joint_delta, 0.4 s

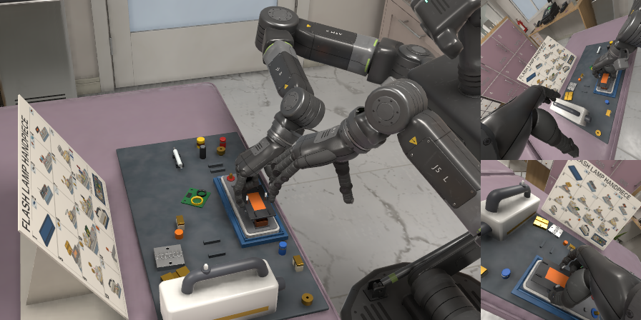R joints 118 40 -98 124 57 -76 94, 527 -89 75, 1 13 -99, 100 -4 1, 35, tips 15 11 124, 15 77 125, 7 45 63, -10 42 56, -22 42 51. L joints 127 48 -70 104 98 -84 21, 522 148 291, 0 0 -100, -77 64 0, 96, tips 15 12 123, 21 -106 124, 4 -106 125, -13 -107 122, -28 -104 102. Torso joints 98. Camera 922 867 950, -28 -75 -60, -94 33 3

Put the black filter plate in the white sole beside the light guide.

R486499494499481505506485t501513499i501488498m500499501r500500500l500500500
